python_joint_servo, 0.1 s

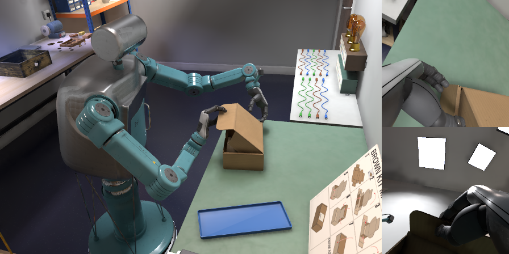R joints 59 17 -94 95 -101 -72 121, 498 78 937, 85 50 16, -19 0 98, 0, tips 15 39 123, 21 51 125, 6 51 123. L joints 65 23 -17 60 71 -92 59, 638 185 859, -27 -90 -33, -65 -8 76, 60, tips 15 -9 124, 21 -84 125, 4 -84 125. Torso joints 192. Base. Camera 569 -1071 1582, -16 84 -52, 99 13 -8
right.servo_j([1.030, 0.288, -1.643, 1.654, -1.771, -1.260, 2.108])
right.gripper.move(0.000)
right.move_thumb(0.015, 0.039, 0.123)
right.move_index(0.021, 0.051, 0.125)
right.move_middle(0.006, 0.051, 0.123)
left.servo_j([1.126, 0.409, -0.288, 1.055, 1.235, -1.601, 1.036])
left.gripper.move(0.060)
left.move_thumb(0.015, -0.009, 0.124)
left.move_index(0.021, -0.084, 0.125)
left.move_middle(0.004, -0.084, 0.125)
torso.move(0.192)
base.move(0.000, 0.000, 0.000)

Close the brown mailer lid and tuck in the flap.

right.servo_j([1.030, 0.290, -1.643, 1.655, -1.769, -1.259, 2.107])
right.move_thumb(0.021, 0.076, 0.102)
right.move_index(0.019, 0.027, 0.111)
right.move_middle(0.005, 0.040, 0.116)
left.move_middle(0.004, -0.084, 0.126)
